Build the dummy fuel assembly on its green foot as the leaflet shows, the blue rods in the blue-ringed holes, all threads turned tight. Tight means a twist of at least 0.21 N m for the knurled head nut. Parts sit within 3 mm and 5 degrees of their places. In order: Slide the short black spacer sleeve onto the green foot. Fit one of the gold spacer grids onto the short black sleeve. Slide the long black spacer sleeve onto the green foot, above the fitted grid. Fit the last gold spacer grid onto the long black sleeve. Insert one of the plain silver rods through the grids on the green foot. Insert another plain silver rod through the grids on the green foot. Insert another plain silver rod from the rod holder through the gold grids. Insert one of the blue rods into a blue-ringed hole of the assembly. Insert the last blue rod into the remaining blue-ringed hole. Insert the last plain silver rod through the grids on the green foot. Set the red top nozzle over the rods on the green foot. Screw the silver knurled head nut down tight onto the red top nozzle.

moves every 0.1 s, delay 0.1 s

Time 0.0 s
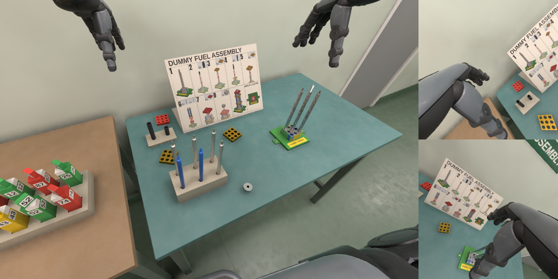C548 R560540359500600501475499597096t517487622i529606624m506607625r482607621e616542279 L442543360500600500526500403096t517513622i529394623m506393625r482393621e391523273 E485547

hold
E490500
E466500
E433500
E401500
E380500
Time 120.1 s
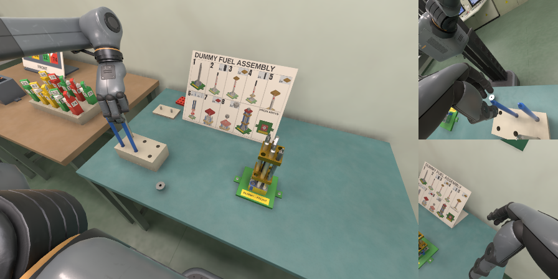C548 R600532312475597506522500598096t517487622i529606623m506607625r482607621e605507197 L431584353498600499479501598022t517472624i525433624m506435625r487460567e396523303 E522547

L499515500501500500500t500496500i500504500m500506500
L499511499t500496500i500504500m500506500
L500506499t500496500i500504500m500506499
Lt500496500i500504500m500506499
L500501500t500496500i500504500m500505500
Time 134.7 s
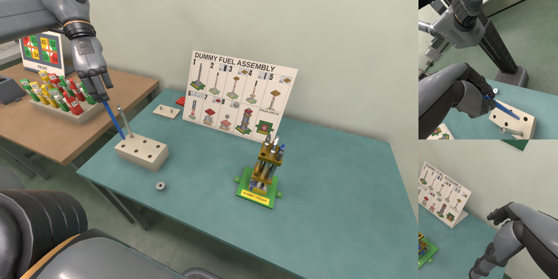C548 R600532312475597506522500598096t517487622i529606623m506607625r482607621e605507197 L427567357498600500450499587001t517462623i524444625m506443624r487459558e394523299 E522547

L547480484499494499500r500499499
L547481485499494499500
L548481485500494499500
L548481485500494499500
L548481485499494499500
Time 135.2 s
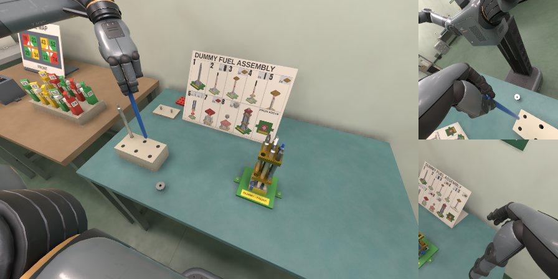C548 R600532312475597506522500598096t517487622i529606623m506607625r482607621e605507197 L452557348498600499441500581001t517462623i524444625m506443624r487458557e395521300 E522547

L548481485499493499500e510489506
L548481485499493498500
L548481485500494498500
L548481485500494499500
L548481485500493499500
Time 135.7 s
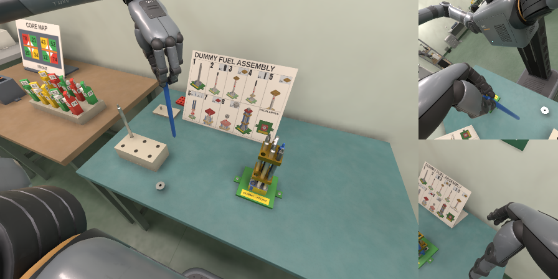C548 R600532312475597506522500598096t517487622i529606623m506607625r482607621e605507197 L478546340500600498432501573001t517462623i524444625m506443624r487458557e402515305 E522547

L547481485499493499500
L548481485499494499500e520484509
L548481485500494499500e523483508
L548481485500494499500e524484507
L548481485500493498500e525485507
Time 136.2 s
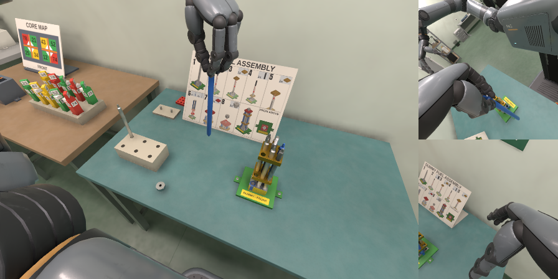C548 R600532312475597506522500598096t517487622i529606623m506607625r482607621e605507197 L501537333500600497425502566001t517462623i524444625m506443624r487458557e411508309 E522547

L548480486500493498500e527484507
L547480485500494499500e529484506
L546482485499494499500e530485504
L540490488500495499500
L530498491500496499500
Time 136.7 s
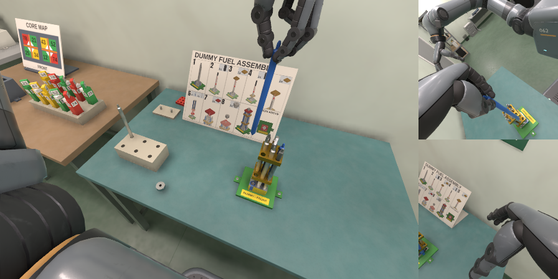C548 R600532312475597506522500598096t517487622i529606623m506607625r482607621e605507197 L526527325502600496418504556001t517462623i524444625m506443624r487458557e426500312 E522547

L516501495
L504501499500499499500
hold
hold
L500501500499500499500
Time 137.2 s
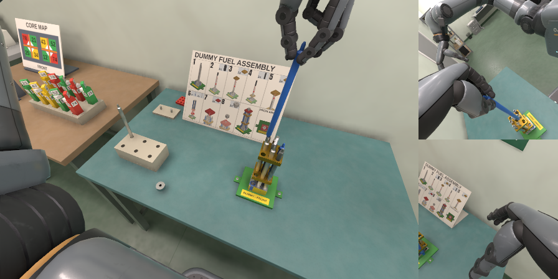C548 R600532312475597506522500598096t517487622i529606623m506607625r482607621e605507197 L532527323503600496416504554001t517462623i524444625m506443624r487458557e432498313 E522547

L500505501499500498500
L499516502499500498500
L499526501
L499531500
L500531500
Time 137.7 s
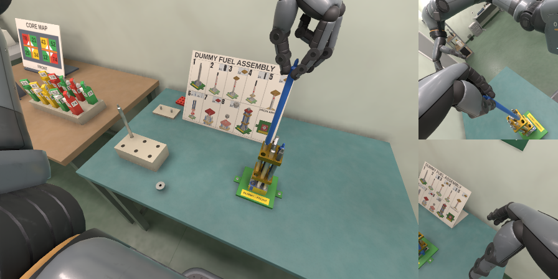C548 R600532312475597506522500598096t517487622i529606623m506607625r482607621e605507197 L532537323505600495416507554001t517462623i524444625m506443624r487458557e429501315 E522547

L500522500
L500512500
L500507500
L500506500
L499504500
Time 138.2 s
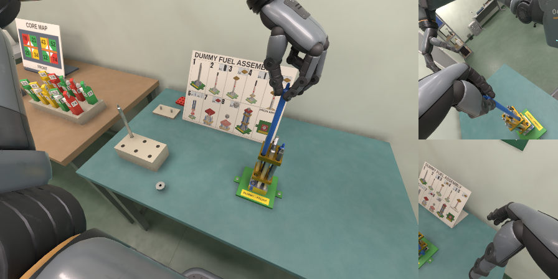C548 R600532312475597506522500598096t517487622i529606623m506607625r482607621e605507197 L532545323505600495416507554001t517462623i524444625m506443624r487458557e428504316 E522547

hold
Lt502487496i499509497r500499499
hold
L500500499
L501503499
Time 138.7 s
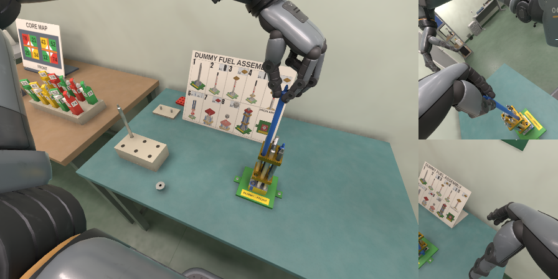C548 R600532312475597506522500598096t517487622i529606623m506607625r482607621e605507197 L532545323505600495416507554001t517462623i524444625m506444624r486457556e428504316 E522547

L501509499e502499500
L501522500500502501500
L500535500500504500500
L500542500500505500500
L500542501500504500500
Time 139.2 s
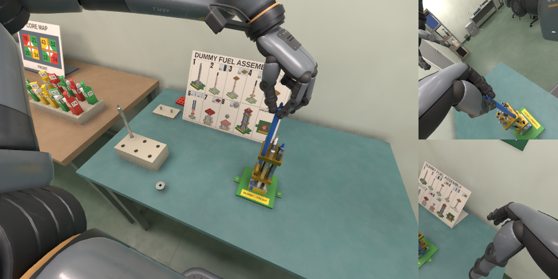C548 R600532312475597506522500598096t517487622i529606623m506607625r482607621e605507197 L532559323504600495419506558001t517462623i524444625m506444624r486457556e429507319 E522547

L500537500500503500500
L499531499
L499528499500501500500
L500528500500501500500
L500523500e504505504
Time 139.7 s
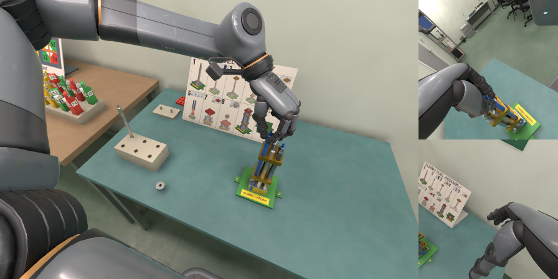C548 R600532312475597506522500598096t517487622i529606623m506607625r482607621e605507197 L532575323503600494421506561001t517462623i524444625m506444624r486457556e430512322 E522547

L500516500
L500508500
hold
hold
L500501499500501500500
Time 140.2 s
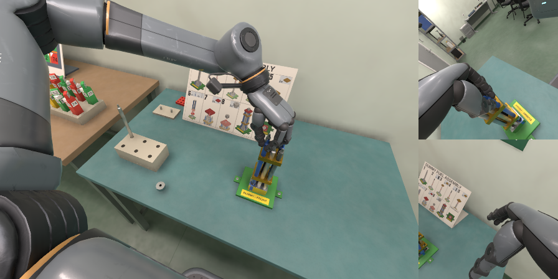C548 R600532312475597506522500598096t517487622i529606623m506607625r482607621e605507197 L532581323504600495421506561001t517462623i524444625m506444624r486457556e431514324 E522547

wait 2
Lt501489496i500506497m500504498
L499500500t500496499i500502499m500501499
Lt500501500i500499500m500499500
L500498499t500502500i500499500m500499500
L500487499t500502500i500499500m500498500
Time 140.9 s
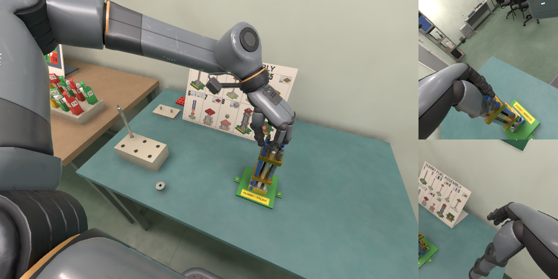C548 R600532312475597506522500598096t517487622i529606623m506607625r482607621e605507197 L532581323504600494421506561004t517464624i524443625m506443624r486457556e431514324 E522547

L498476500500501500500t500502500i500498500m500497500
L488475506501506499500t500505500i501494500m500494500r500501502
L477481510501512500500t500511500i501489500m500489500r500501505
L469487514500516500500i501489500r500501505
L466493516500518500500r500501505
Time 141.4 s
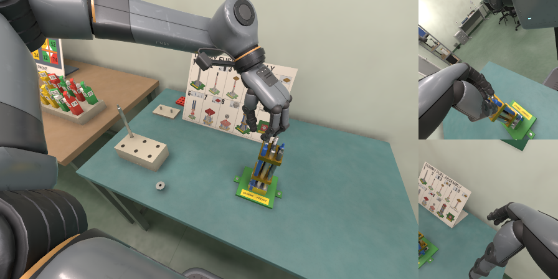C548 R600532312475597506522500598096t517487622i529606623m506607625r482607621e605507197 L523570327504600495431506573024t517474624i525433625m506433624r487458560e426513322 E522547

L465496516501519500500i500497500r500501505
L464496516501520501500r500501504
L464496516501520501500r500501503e496500498
L465496516501519501500m500499501r500501502
L465496515501519501500
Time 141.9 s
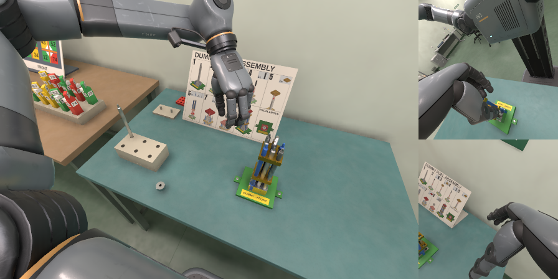C548 R600532312475597506522500598096t517487622i529606623m506607625r482607621e605507197 L504568336502600496461505592029t517476624i526430625m506431624r487460566e422515321 E522547

L464497515500519501500
L464497516500519501500
L464498516501519501500
L464499516501520501500
L465499515501520501500e497499498
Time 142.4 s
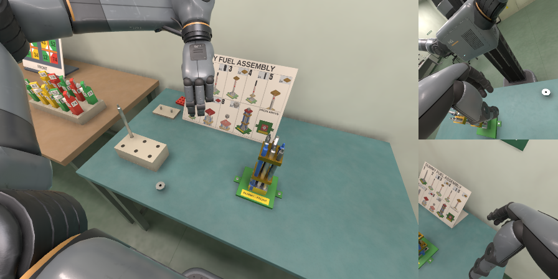C548 R600532312475597506522500598096t517487622i529606623m506607625r482607621e605507197 L485566344501600496496504600030t517476624i526430625m506430625r487460567e419517320 E522547

L465500515501519501500e496498497
L464501516501519501500e496497496
L465503516501519501500e499487492
L465504516501520500500e503477488
L465503515501519500500e504477488
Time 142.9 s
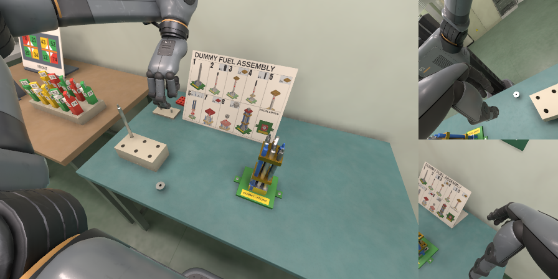C548 R600532312475597506522500598096t517487622i529606623m506607625r482607621e605507197 L468567351500600497527502596030t517476624i526430625m506430625r487460567e418514317 E522547

L464504515501519501500e501483489
L464505515501519501500e498489491
L463506516501520501500e494495493
L464506516501520501500e491500493
L464506516501519501500
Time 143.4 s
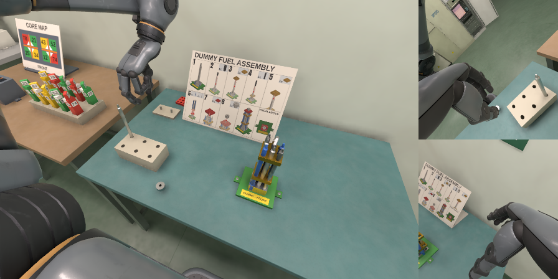C548 R600532312475597506522500598096t517487622i529606623m506607625r482607621e605507197 L447570360499600499562501579030t517476624i526430625m506430625r487460567e416507312 E522547

L464506516502519500500
L464505516502519500500e482509493
L464507516501520501500e483509492
L465510515501519501500e483510492
L474519512501514501500e486512495
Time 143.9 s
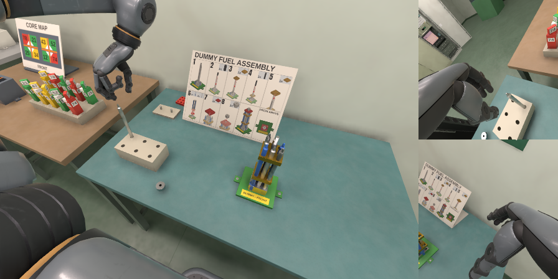C548 R600532312475597506522500598096t517487622i529606623m506607625r482607621e605507197 L428573369500600501585500553030t517476624i526430625m506430625r487460567e407511308 E522547

L483527508501509501500
L492520504
hold
hold
hold
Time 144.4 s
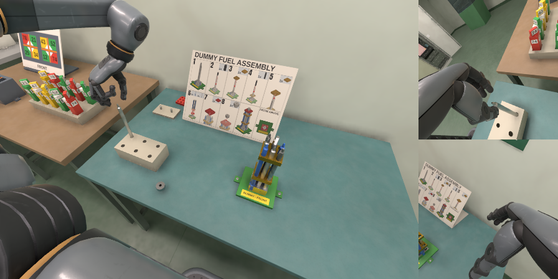C548 R600532312475597506522500598096t517487622i529606623m506607625r482607621e605507197 L424581371499600501589500546030t517476624i526430625m506430625r487460567e405514307 E522547

L500508500t500497500i500503500m500504500
L500516500t500495500i499506500m500506500e497508503
L501518500t500495500m500506500
L500515500t500496500i499506500m500506500
L500510500t500496500i499506500m500506500
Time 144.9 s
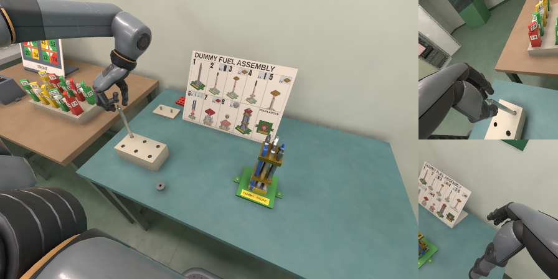C548 R600532312475597506522500598096t517487622i529606623m506607625r482607621e605507197 L424587371499600501589501546019t517472624i525435625m506436625r487460567e405516309 E522547

L500506500t500496500i499506500m500506500
Lt499496500i499506500m500506500
L500501500t499495500i499506500m500506500
Lt500495500i499506499m500506499
Lt500499500m500503499
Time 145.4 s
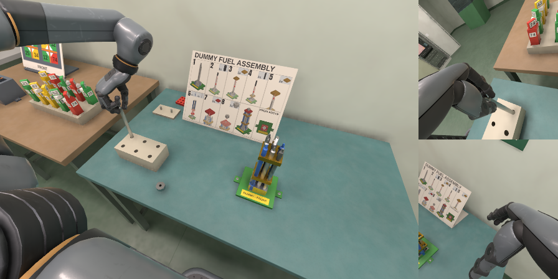C548 R600532312475597506522500598096t517487622i529606623m506607625r482607621e605507197 L424590371499600502589500546005t516466624i524444625m506445625r487460567e405517309 E522547

Lt501494498m500503498r500500499
Lt502487496i500506498m500505497r500500497
Lt502483494i499507497m500507496
L500498500i499508497r500500497
L499487501t502484495i499509497m500508497r500500497
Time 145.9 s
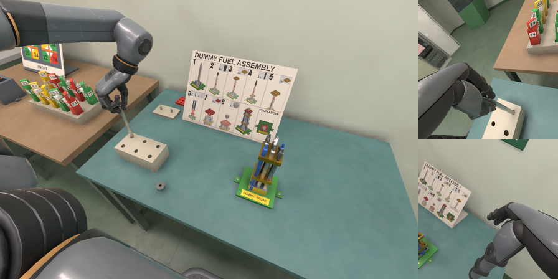C548 R600532312475597506522500598096t517487622i529606623m506607625r482607621e605507197 L424589371499600501589500546002t517464623i524445625m506446624r487460564e405517309 E522547

L497475502r500500497
L498465501t501485495r500500497
L502460499500501500500
L516462494500507500500m500507496r500499497
L531466489500512500500e507483495
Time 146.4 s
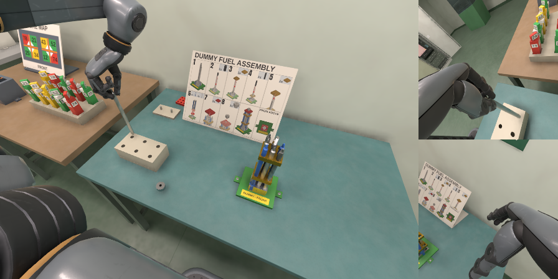C548 R600532312475597506522500598096t517487622i529606623m506607625r482607621e605507197 L426572370499600502591500542001t517464624i524446625m506447625r487460559e404514306 E522547

L542470485500516501500e512478495
L547473483501518501500r500499499e515478497
L549476483500518501500e516480498
L548476483500518501500e518480500
L548476483500518500500r500499499e519481500
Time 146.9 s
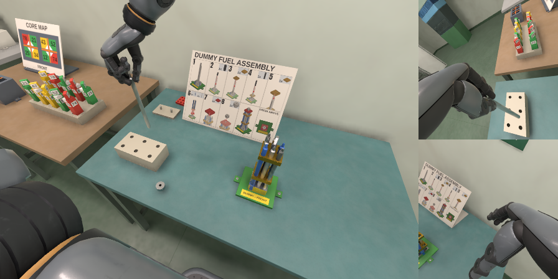C548 R600532312475597506522500598096t517487622i529606623m506607625r482607621e605507197 L450557362498600503599502511001t517464623i524446625m506446625r487458557e412503305 E522547

L548476483500518500500e521481499
L548476482499518500500e524480497
L548476482500518500500e525480497
L548478482500518500500e525483498
L549479483500519500500e527485499
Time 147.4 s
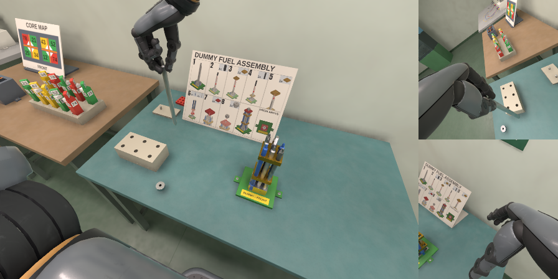C548 R600532312475597506522500598096t517487622i529606623m506607625r482607621e605507197 L476545353498600503597502477001t517464623i524446625m506446625r486457556e424492304 E522547

L550480483500519500500e529486498
L550481482500518500500e530487497
L551483481500518500500e531488497
L551485482500518500500e531490497
L551486482500518500500e532491496
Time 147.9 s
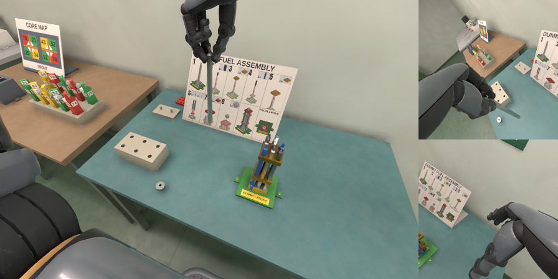C548 R600532312475597506522500598096t517487622i529606623m506607625r482607621e605507197 L504535343499600504584503445001t517464623i524446625m506446625r486457556e441485302 E522547

L550487482500518500500e532493495
L551487481500519500500e532494494
L551487481500519500500e533496493
L551486482500518500500e533498492
L550487482501518500500e533499492
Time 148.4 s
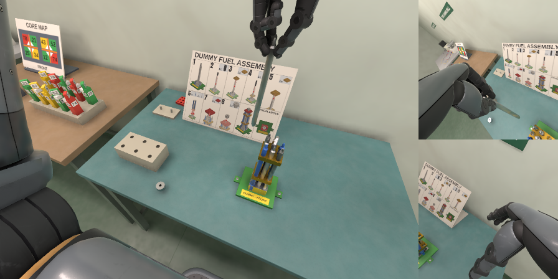C548 R600532312475597506522500598096t517487622i529606623m506607625r482607621e605507197 L532528333499600504560504420001t517464623i524446625m506446625r486457556e460483299 E522547

L542495485501515500500e527501494
L532502489500512500500e520502496
L517503494
L505501499500502499500
hold
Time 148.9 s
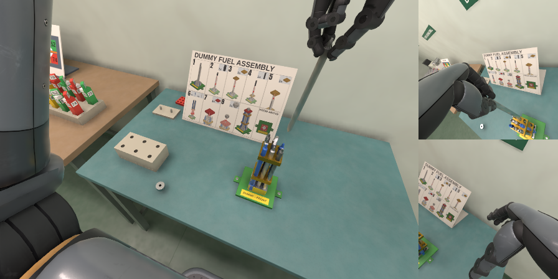C548 R600532312475597506522500598096t517487622i529606623m506607625r482607621e605507197 L546527328499600505545505411001t517464623i524446625m506446625r486457556e469483296 E522547

hold
hold
hold
L499501501499500500500
L498504502498500500500
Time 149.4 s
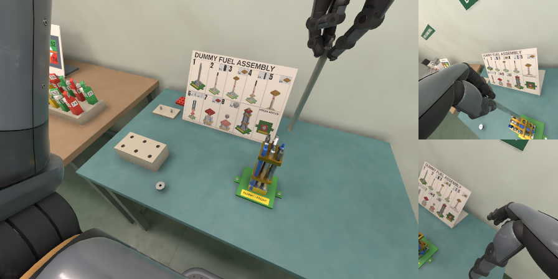C548 R600532312475597506522500598096t517487622i529606623m506607625r482607621e605507197 L546527328500600504545504411001t517464623i524446625m506446625r486457556e469483297 E522547

L498515501498500500500
L499526500
L500531500
L500530500
L500521500
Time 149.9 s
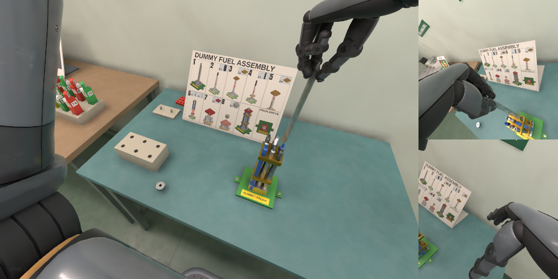C548 R600532312475597506522500598096t517487622i529606623m506607625r482607621e605507197 L545539328499600503545503411001t517464623i524446625m506446625r486457556e468485300 E522547

L499511500
L499507500
L500506500t500485494i499509496m500506497
L500504500
hold
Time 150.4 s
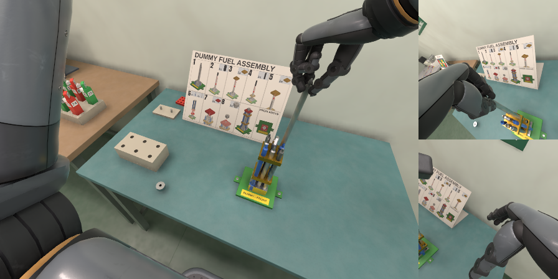C548 R600532312475597506522500598096t517487622i529606623m506607625r482607621e605507197 L545545328500600503545503411001t516464623i524446625m506446625r486457556e469487302 E522547

hold
hold
hold
L501503500500500501500
L501509500500498502500
L501523500500492501500
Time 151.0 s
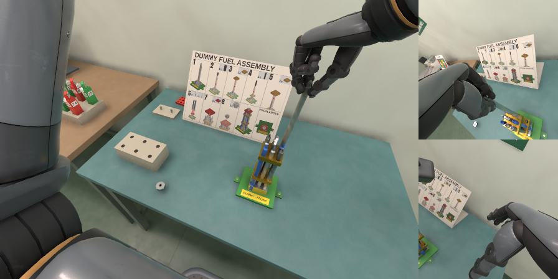C548 R600532312475597506522500598096t517487622i529606623m506607625r482607621e605507197 L546546328498600503545503411001t516464623i524446624m506446625r486457556e469487302 E522547

L500536501500486500500e517510504
L500542501500483500500e520513505
L500542501500483500500t502485495m500507497e520515506
L500536500500488500500
L499530500500492500500
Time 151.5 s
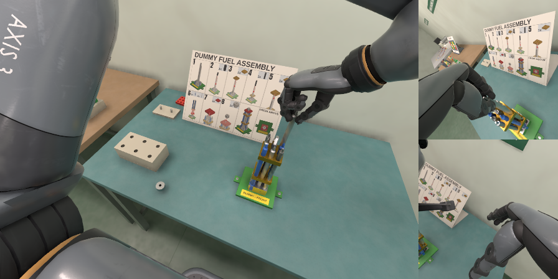C548 R600532312475597506522500598096t517487622i529606623m506607625r482607621e605507197 L546565329497600502567504426001t516464623i524446624m506446625r486457556e478493304 E522547

L499527500500494500500
L499526500500495500500
L500521500
L500515500
L500508500
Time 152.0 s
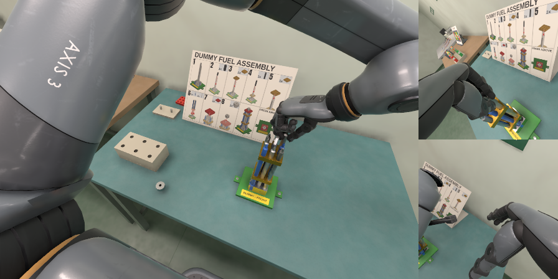C548 R600532312475597506522500598096t517487622i529606623m506607625r482607621e605507197 L545579329497600502573504432001t516464623i524446624m506446625r486457556e484499308 E522547

hold
L499501500
hold
hold
hold
Lt501492498i500504499m500503499
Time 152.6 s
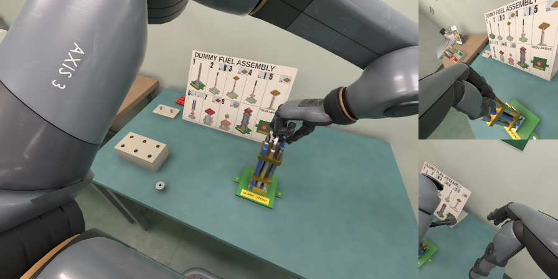C548 R600532312475597506522500598096t517487622i529606623m506607625r482607621e605507198 L545580329497600502573504432001t516464623i524446624m506447625r486457556e484500308 E522547

L500499501t500501500i500501500m500501500
Li500499500m500499500
L500498500t500501500i500498500m500498500
L500491500t500501500i500498500m500497500
L500482500t500502500i500497500m500497500
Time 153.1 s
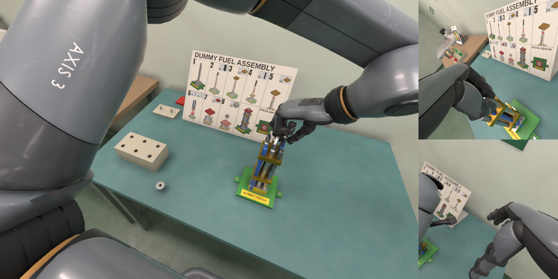C548 R600532312475597506522500598096t517487622i529606623m506607625r482607621e605507197 L545578329497600502573504432006t516467624i524444625m506444625r486457556e484499307 E522547

L500475499t500503499i500497499m500496499
L500471499t500501500i500496500m500495500r500501504
L500466499t500499500m500496500r500502506
L500465500i500498500r500502508e494487490
L500477500i500499500
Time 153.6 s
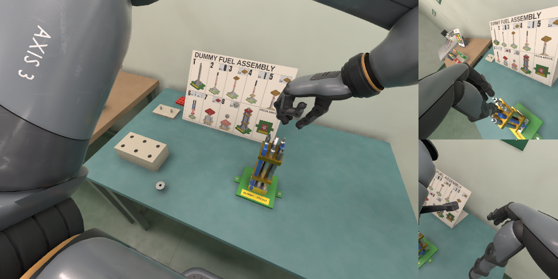C548 R600532312475597506522500598096t517487622i529606623m506607625r482607621e605507197 L546564328497600502573504432012t516468623i525440625m506439625r487459561e481495305 E522547

Lr500500504
Lr500500502
hold
Lr500500501
hold
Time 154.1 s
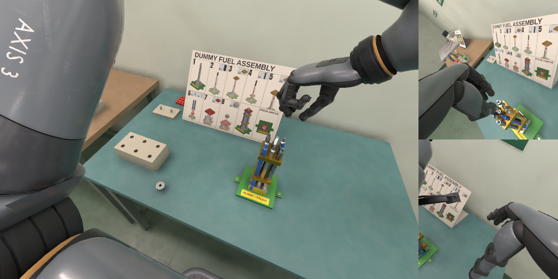C548 R600532312475597506522500598096t517487622i529606623m506607625r482607621e605507197 L546560328497600502573504432012t516468623i525439625m506439625r487460566e480493303 E522547

B501500496
B505500483
L500500500 B511500465
R502501500 L502500500 B516499448
R504501500 B519499438
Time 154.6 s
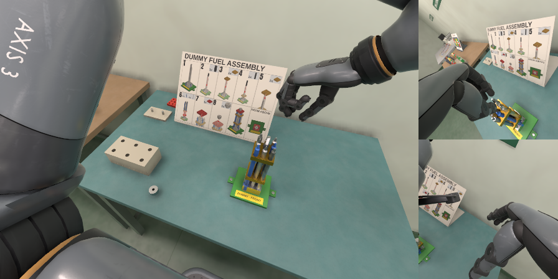C548 R600532312476597506522500598096t517487622i529606623m506607625r482607621e606507199 L546560328497600502573503432012t516467623i525439625m506439625r487460567e479493303 E522547

R503501499 B520499434
L501500499 B520499435
B518499440
B515499451
B511499467
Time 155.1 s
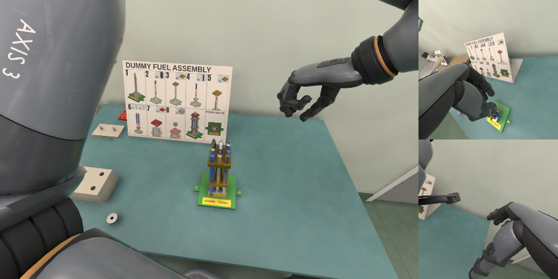C548 R600532311475597506522500598096t517487622i529606623m506607625r482607621e605508197 L546560328497600502573504432012t516468623i525439625m506439625r487460567e480493303 E522547

R499499500 L498499500 B505500485
R497499501 L497499501
hold
hold
hold
